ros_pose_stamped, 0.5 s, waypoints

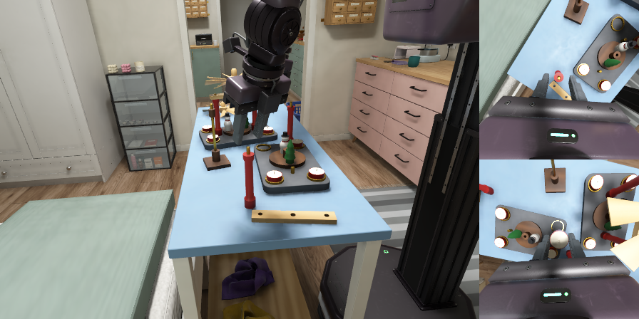R 468 -110 989, 24 7 -97, 30 -96 0, 37. L 549 167 995, 17 -30 -94, -86 -51 0, 40. Base. Camera 595 684 1193, -5 -90 -44, -100 7 -4
right_pose: {position: {x: 0.4678, y: -0.1101, z: 0.9887}, orientation: {x: -0.981, y: -0.148, z: -0.127, w: 0.018}}
right_gripper: {position: 0.0369}
left_pose: {position: {x: 0.5494, y: 0.1671, z: 0.9949}, orientation: {x: 0.854, y: -0.489, z: 0.152, w: 0.089}}
left_gripper: {position: 0.0397}
base: {forward: 0.0000, left: 0.0000, turn_left: 0.000}

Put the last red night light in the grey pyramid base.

right_pose: {position: {x: 0.4794, y: -0.0971, z: 0.8896}, orientation: {x: -0.987, y: -0.090, z: -0.130, w: 0.011}}
right_gripper: {position: 0.0340}
left_pose: {position: {x: 0.5496, y: 0.1666, z: 0.9954}, orientation: {x: 0.855, y: -0.489, z: 0.150, w: 0.088}}
base: {forward: 0.0000, left: -0.0001, turn_left: 0.000}
